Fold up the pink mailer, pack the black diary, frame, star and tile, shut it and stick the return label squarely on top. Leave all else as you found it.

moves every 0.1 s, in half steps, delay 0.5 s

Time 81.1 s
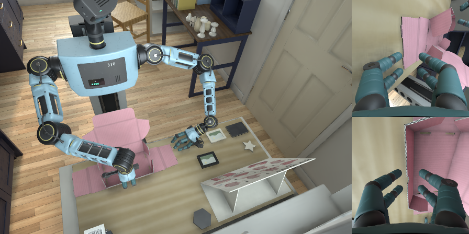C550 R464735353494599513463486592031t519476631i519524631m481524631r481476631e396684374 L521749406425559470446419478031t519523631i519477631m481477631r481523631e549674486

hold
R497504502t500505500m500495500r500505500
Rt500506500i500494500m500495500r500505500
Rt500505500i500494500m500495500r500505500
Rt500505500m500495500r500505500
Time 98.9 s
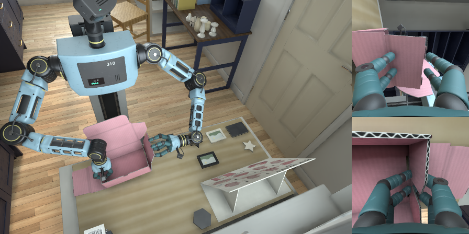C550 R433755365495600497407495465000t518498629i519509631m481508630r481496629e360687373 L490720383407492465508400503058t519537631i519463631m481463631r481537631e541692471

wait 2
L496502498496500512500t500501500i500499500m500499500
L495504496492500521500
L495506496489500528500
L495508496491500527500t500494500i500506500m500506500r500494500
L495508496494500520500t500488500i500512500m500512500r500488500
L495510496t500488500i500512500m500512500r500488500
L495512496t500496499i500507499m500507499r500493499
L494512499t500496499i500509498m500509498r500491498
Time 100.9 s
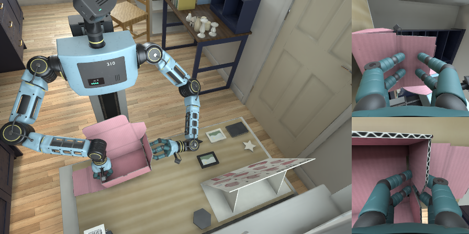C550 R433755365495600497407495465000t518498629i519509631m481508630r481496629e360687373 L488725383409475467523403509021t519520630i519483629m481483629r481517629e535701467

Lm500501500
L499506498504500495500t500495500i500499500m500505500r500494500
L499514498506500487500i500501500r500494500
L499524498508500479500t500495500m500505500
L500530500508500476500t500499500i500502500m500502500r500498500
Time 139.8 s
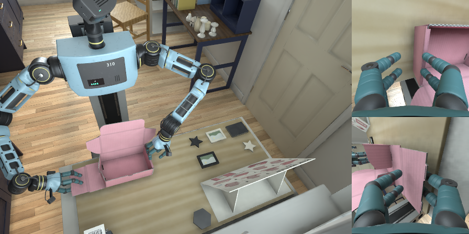C550 R407749352575559530445581478030t519477631i519523631m481523631r481477631e327689395 L493741387469594487413466465040t519530631i519474631m481474631r481530631e549669457

hold
Lm500499500
hold
R503486498502500492500t500493500i500507500m500506500r500493500
R509460492508500479500i500508500 L499514503m500501500r500498500
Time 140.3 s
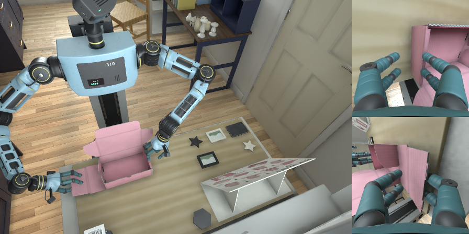C550 R407749352575559530445581478030t519477631i519523631m481523631r481477631e327689395 L491741386468594487413466465042t519530631i519472631m481472631r481530630e548670456

R519436493513500468500i500509500r500494500 L499516503t500498500i500501500r500497500
R526420500515500464500i500503500m500503500
R534416509514500463500i500499500 Lt500498500i500502500m500502500
R543420515515500460500i500498500 Lr500498501
R551430520516498459500 Li500501500m500501500
R557440523517498456500i500498500 Lr500500501
R561452525518500458500i500498500m500498500 Lt500500501i500499500
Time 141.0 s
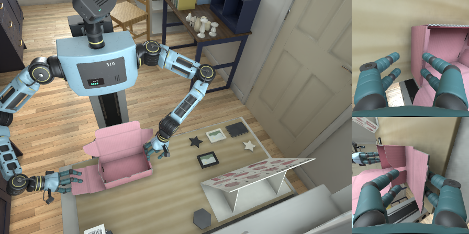C550 R408745351579553532451585480041t519471631i519529631m481528631r481472631e327690395 L491741386468594486413465465042t519530631i519472631m481472631r481530630e548670456

R568464528516500462500
R562476527513500468500i500498500
R549482521510500475500i500497500 Lm500499500
R532494513508500479500t500512500i500488500m500488500r500512500 Lr500499501
R516506506507500481500t500504500i500494499m500493499r500507499
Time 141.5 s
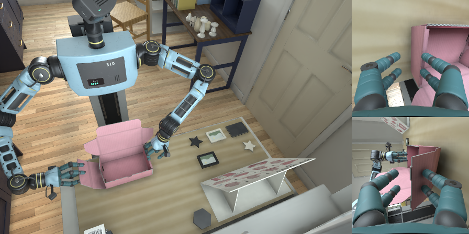C550 R417726354590521537480598492044t519470631i519531631m481531631r481470631e329693396 L491741386468594486413465465039t519529630i519473631m481473631r481528630e548670456

R507520503506500484500t500514496i500479493m500478493r500523493
R503528501504500488500t500524489i500464482m500464481r500537481
R501532502t500530485i500458475m500459474r500542474 Lm500499500
R501534502502500496500t500522489i500471482m500471481r500529481
R501532502t500490506i500517509m500514507r500486507 Lm500501500r500496500
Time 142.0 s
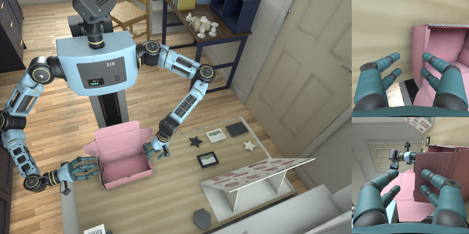C550 R429720359592496538503600501039t519472631i519528631m481528631r481472631e336701398 L491741386468594486413465465042t519530631i519473631m481473631r481530630e548670456

R501530502t500489506i500518509 Lt500497500i500501500
R503526501496500509500i500518508m500514506r500486506 Lr500495500
R503524501489500528500i500511503m500511504
R503522501483500544500i500505501m500507502 Lr500497501
R503522501478502552500m500505502r500499500 Lt500498500i500499500m500499500
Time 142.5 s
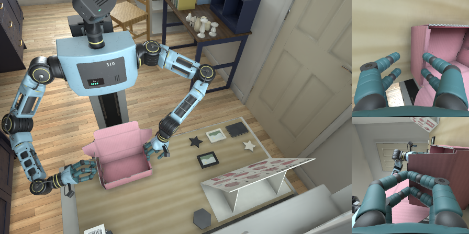C550 R429725359592487538512599504000t519492625i519501622m481505624r481495624e341706399 L491741386468594486413465465042t519531631i519473631m481472631r481531630e548670456

R504518502477502553500i500500501 Lr500498501
R507512503479500549500t500501500m500502501
R507506503481500545500t500503499i500496499m500495499r500504499 Li500499500m500499500
R509504504485500543500t500506498i500491497m500489496r500510497
R510504505482500550500t500507498i500489496m500486495r500512496 Li500501500m500501500r500496500
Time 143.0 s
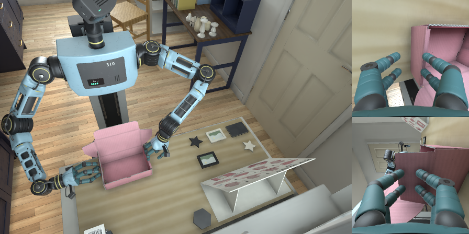C550 R430731359592496538504600502021t519481631i519518631m481518631r481482631e340704398 L491741386468594486413465465041t519530630i519473631m481473631r481530630e548670456

R516506506477500560500t500504499i500493498m500491497r500507498 Lt500497500i500502500m500502500
R515510505475500558500t500496502i500505502m500505502r500494502 Lr500495500
R512518504482500542500t500493503
R508526502494500516500t500492503 Lm500501500r500496501
R503532501506500484500t500494502i500504501r500494502 Lr500497501
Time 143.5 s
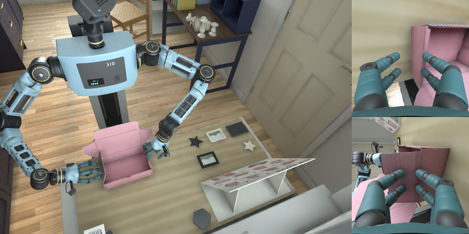C550 R431735360586538535465592485017t519483630i519516631m481517631r481484630e333695394 L491741386468594486413465465042t519530630i519472631m481472631r481531630e548670456

R497534499516500462500t500496501r500496501
R494534499518500453500t500499500r500497501 Lt500498501i500499500m500499500r500498501
R496528498516500462500t500502500
R499520498509502477500t500505499r500502500 Lt500499500i500498500m500497500
Rr500505500 Lt500499500i500498500
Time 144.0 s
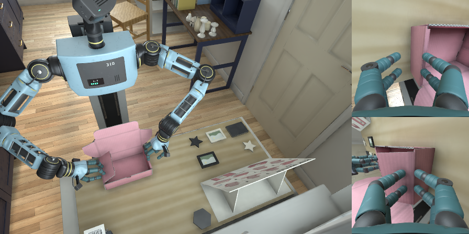C550 R432739360568568527437573474017t519483631i519516631m481516631r481485630e333689388 L491741386468594486413465465040t519530630i519474631m481474631r481530630e548670456

Rt500508498r500507499 Lr500498500
R504508502500500500500t500510497r500509498 Lt500498500m500500501r500497500
Rt500511497m500502500r500510498 Lt500495500i500503500m500504500r500493500
Rt500511497i500501500r500511497 Lt500494500i500506499m500507499r500491500
Rt500511497r500512497 Lt500494500i500507499
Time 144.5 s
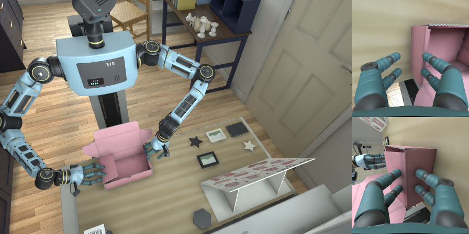C550 R432743360582545534458589483026t519476633i519517631m481518631r481475632e335696393 L491741386468594486413465465041t519531631i519473631m481473631r481531630e548670456

Rt500511497r500512497 Li500504499r500493500
Rt500512497m500501501r500512497 Lt500497500i500500501m500500499r500495500
Rr500513497 Lt500498500i500498500m500498500r500497500
Rt500511497r500513496 Li500497500
Rt500511497 L502506503t500499500i500497500m500497501r500498500
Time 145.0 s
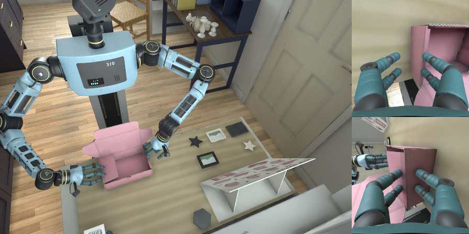C550 R432743360583545534459590483024t519478632i519518631m481517631r481476633e335697393 L491741386468594486413465465041t519530630i519473631m481473631r481530630e548670456

Ri500499501r500512496 L502486503t500500501i500495501m500495501r500500501
Rr500512496 L488460493t500501501i500509501m500509501r500501501
Rm500500501r500512496 L461430473
L424422451499502503500i500511500
Rt500510496i500498500r500512495 L390438435494502516500t500487497i500512495m500512495r500482496e464498417
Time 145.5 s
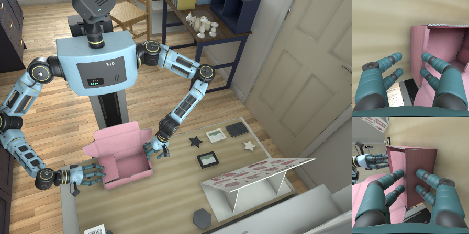C550 R432743360583545533459589482022t519481631i519519631m481519631r481480632e335697393 L491741386468594486413465465037t519529630i519476630m481477630r481529630e548670456

L367464428488500529500t500496500i500503500m500502500r500497500e456514419
L355484429484500541500t500488500r500489500
L354498434481500545500t500496499i500505499m500505499r500494499
L361506442481500545500t500483494i500524488m500524488r500475490
L386516454485498536500t500496501i500499501m500499501r500497501
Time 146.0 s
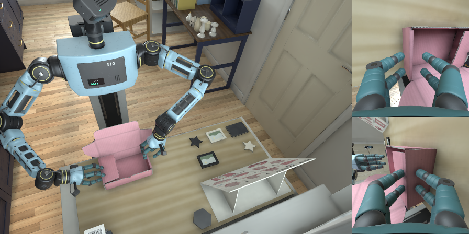C550 R432743360583545533458589482021t519482631i519519631m481519631r481481631e335696393 L487734384469594487413467465033t519530631i519481631m481482631r481530631e547668451

Rt500509497 L425526472489498524500t500499502r500500502
Rm500499500r500511497 L464536488t500505503i500490505m500492504r500504503
Ri500497500 L491548496t500501501i500493503m500493503r500502502
L503554501m500497501
L504558502
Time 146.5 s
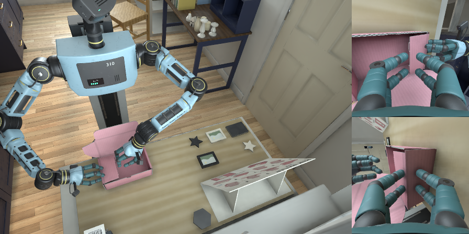C550 R431743360583545533458589483020t519483631i519519631m481519631r481482631e335696393 L455728367446581479424442470008t519516629i519492628m481492628r481515629e536675435

Rt500508498 L503558501
R504508502 L500556500m500499500
L497554499i500498500
Rt500507498 L494550499i500496501m500497501
R504504502503500493500i500498499r500510497 L488542496i500496501
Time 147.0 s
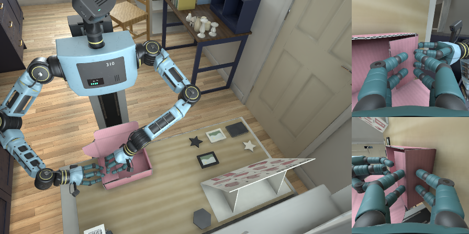C550 R431743360583545533458589483020t519483631i519519631m481518631r481482631e335696393 L445734363438575475431433472012t519516631i519488631m481488631r481514631e530682432

R501496502506500484500 L482534495i500498500m500499500
R501490502507500481500 L476524492
R501490502t500505498 L476514492i500501500
R504494502504500491500i500495499r500506498 L474508493r500503501
Rt500501500i500493499m500495499r500503499 L475506494t500505502r500506502
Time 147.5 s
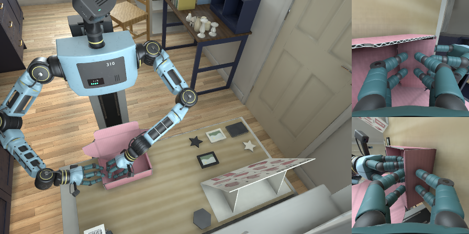C550 R432743360583545533458589483019t519483631i519518631m481518631r481483631e335696393 L444747363438574475431433473012t519515631i519487631m481486631r481515631e527687433

R508498505t500499501i500492499m500493499r500501500 Lt500508503r500509503
Rt500497501i500491499r500500499 Lt500510504r500512505
Rt500496501m500492498r500499500 Lt500512505r500514506
R500500500500500500500t500496501i500490498m500491498r500498500 L500500500t500514506r500515506
Rt500496501i500489498m500490498r500497501 Lt500516506r500517506
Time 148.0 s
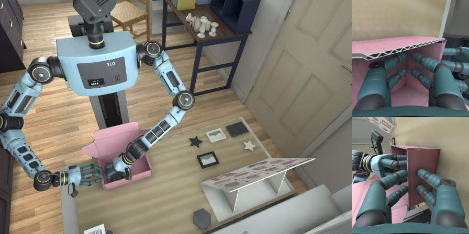C550 R431742359586538534465592486018t519488629i519522631m481522632r481488629e335697394 L441751361438574475431433472007t519509629i519485631m481486631r481508628e524689431

Rm500491498r500496501 Lt500515505r500517505
Ri500490498m500492497r500497501 L494498502t500513504r500515504
Rr500497501 Lt500512503
hold
Ri500492498 Lr500513503
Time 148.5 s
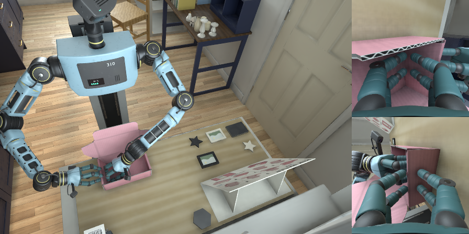C550 R430742359586538534465593486020t519485630i519521632m481522632r481487629e334697394 L441751361438574474431433472006t519508628i519486631m481486631r481507628e523689430

hold
Rm500497500
Rm500498500
Lr500512503
R519496512502498492500m500499501 L484502501t500509502
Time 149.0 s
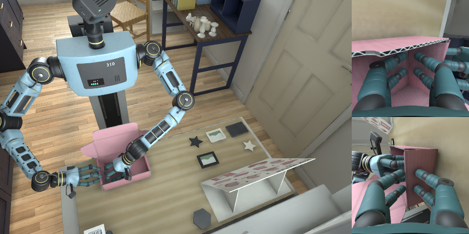C550 R429742358586539534463592486019t519482631i519518631m481515630r481482631e334697394 L442751361438574475431433472013t519515632i519486631m481486631r481514631e524689431

R528494518502496489500m500500501 L476504499
R529494519i500493498m500500501 L471504499r500512503
Ri500491498 L472504497t500510502
R518496510503498493500m500498500
Ri500490498
Ri500489497
Ri500488497 L483500499r500515504
Lt500512503r500516504
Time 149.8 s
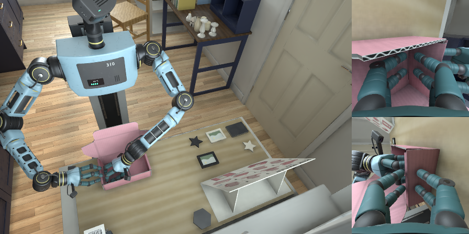C550 R430742359586538534465593486022t519482631i519520632m481518631r481482631e335698395 L441751361438574475431433472012t519514631i519486631m481486631r481513631e523689430

Ri500487497
Rm500496500 Lr500517504
Ri500486497
Rt500499500 Lt500513504r500518505
Ri500485496
Rt500498500 Lr500519505
Rr500498500 Lt500514504
Ri500484496
Rm500495499r500499500 Lr500520504
Ri500483495 Lt500514503
Rt500500501 Lr500520504
